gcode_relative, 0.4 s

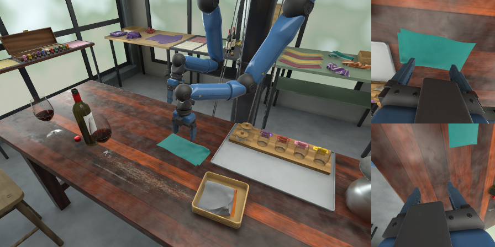R 336 -260 132, 26 0 -97, 97 0 26, 70. L 515 -50 94, 1 0 -100, 0 -100 0, 90. Base. Camera 1130 426 724, -64 -49 -59, -60 80 -1

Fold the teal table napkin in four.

T2 G91 G1 X-3.3 Y-3.1 Z-36.8 A0.1 B0.1 C-0.5 S89.9
